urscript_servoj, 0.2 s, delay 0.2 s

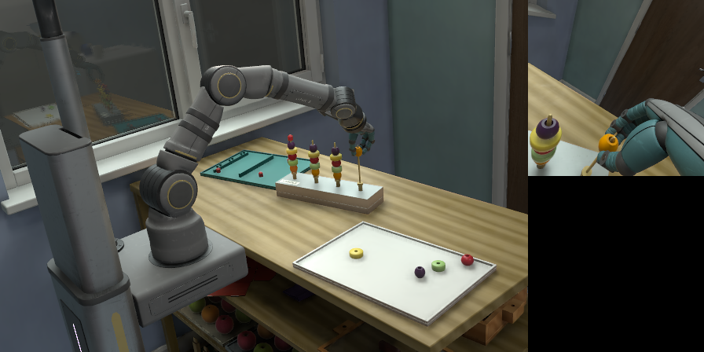R joints -1 35 -17 81 52 38 -36, 630 -23 167, 2 31 -95, 100 -4 1, 17, tips 13 24 104, 20 53 105, 5 52 105. Torso joints 528. Base. Camera -477 -1148 746, 53 76 -37, 79 -61 -12
servoj([-0.0170, 0.6180, -0.2937, 1.4220, 0.8997, 0.6546, -0.6275])
rq_move(202)
set_thumb([0.013, 0.024, 0.104])
set_index([0.020, 0.053, 0.105])
set_middle([0.005, 0.052, 0.105])
set_torso([0.528])
set_base([0.000, 0.000, 0.0000])

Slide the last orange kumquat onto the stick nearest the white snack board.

servoj([0.0712, 0.7343, -0.1659, 1.4746, 1.0363, 0.5089, -0.8339])
rq_move(251)
set_thumb([0.013, 0.037, 0.101])
set_index([0.018, 0.046, 0.103])
set_middle([0.005, 0.047, 0.103])
